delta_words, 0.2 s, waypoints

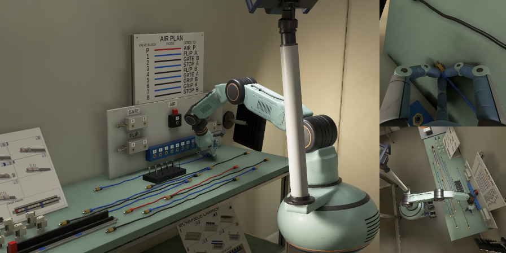R 111 649 2319, 34 85 39, -56 52 -65, 11, tips 0 -14 130, 13 5 132, -11 5 131. Base. Camera 659, 0 21 98, 100 -1 0

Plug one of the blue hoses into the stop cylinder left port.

R left 4 up 20 near 4 tipaway 0 close 11t500501500i494499497m505499497 B500500500
